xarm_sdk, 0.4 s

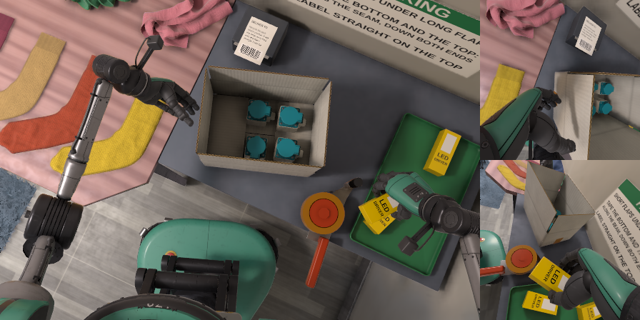R 316 -450 203, -20 -1 -98, 79 58 -16, 41, tips 16 17 124, 21 74 125, 4 73 125, -13 71 122, -28 90 109. L 492 11 175, -57 -73 -38, -53 -3 85, 80, tips 15 1 125, 21 -94 125, 4 -94 125, -13 -95 122, -27 -96 107. Base. Camera 269 -131 1199, 12 2 -99, 8 -100 -1
right.set_servo_cartesian([316.3, -450.3, 202.8, -170.5, -6.1, 125.3])
right.set_gripper_position(366)
right.move_thumb(15.6, 17.2, 124.4)
right.move_index(20.8, 73.7, 125.1)
right.move_middle(3.9, 73.2, 125.0)
right.move_ring(-12.5, 71.2, 121.8)
right.move_little(-28.0, 90.5, 108.8)
left.set_servo_cartesian([491.9, 11.2, 174.7, 114.0, -21.5, -47.5])
left.set_gripper_position(706)
left.move_thumb(15.0, 0.6, 124.6)
left.move_index(21.1, -94.1, 125.2)
left.move_middle(3.9, -94.2, 125.3)
left.move_ring(-12.8, -94.6, 121.9)
left.move_little(-27.4, -95.6, 106.7)
base.move(0.0, 0.0, 0.0)

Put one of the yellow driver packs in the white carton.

right.set_servo_cartesian([355.5, -365.9, 250.6, -170.6, -6.3, 136.0])
right.set_gripper_position(235)
right.move_thumb(15.4, 26.6, 122.9)
right.move_index(20.8, 69.4, 124.3)
right.move_middle(3.9, 71.0, 124.3)
right.move_ring(-12.2, 69.3, 121.8)
right.move_little(-27.9, 90.6, 108.9)
left.set_servo_cartesian([491.9, 11.3, 174.4, 114.0, -21.5, -47.5])
left.set_gripper_position(709)
left.move_thumb(14.9, 1.1, 124.4)
left.move_index(21.1, -94.2, 125.1)
left.move_middle(3.9, -94.8, 125.6)
left.move_ring(-12.8, -94.8, 121.9)
left.move_little(-27.4, -95.8, 106.9)
base.move(0.1, 0.0, 0.0)
